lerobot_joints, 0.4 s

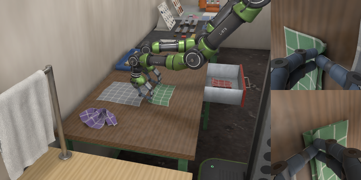R joints -9 28 59 -3 -82 -168, 554 -143 868, -58 0 -82, -81 7 58, 0, tips 0 -5 145, 12 5 146, -12 5 147. L joints -16 31 53 -1 -79 -164, 554 67 868, -57 0 -82, 82 -1 -57, 0, tips 0 8 145, 12 -6 146, -12 -5 146. Torso joints 724. Base. Camera 223 1368 1585, 27 -85 -45, -96 -29 -3
{"right_j1.pos": -8.6, "right_j2.pos": 27.9, "right_j3.pos": 58.6, "right_j4.pos": -3.3, "right_j5.pos": -82.1, "right_j6.pos": -167.7, "right_grip.pos": 0, "right_thumb_x.pos": 0.0, "right_thumb_y.pos": -5.3, "right_thumb_z.pos": 145.3, "right_index_x.pos": 11.5, "right_index_y.pos": 4.9, "right_index_z.pos": 146.0, "right_middle_x.pos": -11.5, "right_middle_y.pos": 5.0, "right_middle_z.pos": 146.8, "left_j1.pos": -15.8, "left_j2.pos": 31.0, "left_j3.pos": 53.4, "left_j4.pos": -1.2, "left_j5.pos": -79.4, "left_j6.pos": -164.3, "left_grip.pos": 0, "left_thumb_x.pos": 0.0, "left_thumb_y.pos": 8.3, "left_thumb_z.pos": 145.0, "left_index_x.pos": 11.5, "left_index_y.pos": -5.6, "left_index_z.pos": 146.4, "left_middle_x.pos": -11.5, "left_middle_y.pos": -5.3, "left_middle_z.pos": 146.4, "t1.pos": 723.7, "forward.pos": 0.0, "left.pos": 0.0, "turn_left.pos": 0.0}

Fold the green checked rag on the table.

{"right_j1.pos": -8.7, "right_j2.pos": 27.8, "right_j3.pos": 58.8, "right_j4.pos": -3.4, "right_j5.pos": -82.1, "right_j6.pos": -167.7, "right_grip.pos": 15, "right_thumb_x.pos": 0.0, "right_thumb_y.pos": -20.2, "right_thumb_z.pos": 145.5, "right_index_x.pos": 11.5, "right_index_y.pos": 18.9, "right_index_z.pos": 146.8, "right_middle_x.pos": -11.5, "right_middle_y.pos": 19.0, "right_middle_z.pos": 146.9, "left_j1.pos": -15.9, "left_j2.pos": 30.9, "left_j3.pos": 53.6, "left_j4.pos": -1.3, "left_j5.pos": -79.4, "left_j6.pos": -164.2, "left_grip.pos": 15, "left_thumb_x.pos": 0.0, "left_thumb_y.pos": 20.4, "left_thumb_z.pos": 145.2, "left_index_x.pos": 11.5, "left_index_y.pos": -19.4, "left_index_z.pos": 146.7, "left_middle_x.pos": -11.5, "left_middle_y.pos": -19.4, "left_middle_z.pos": 146.7, "t1.pos": 723.6, "forward.pos": 0.0, "left.pos": -0.1, "turn_left.pos": 0.0}
